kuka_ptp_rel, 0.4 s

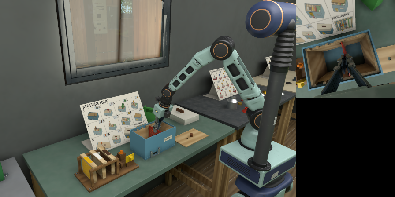R joints -46 28 -16 112 -1 23 25, 500 253 121, 33 5 -94, 15 -99 0, 3. Torso joints 403. Base. Camera -510 954 760, 79 -50 -34, -53 -85 1

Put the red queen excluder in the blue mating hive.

PTP_REL {A1 0.06, A2 -0.07, A3 0.11, A4 0.09, A5 0.11, A6 -0.13, A7 -0.03}
GRIP(14.9)
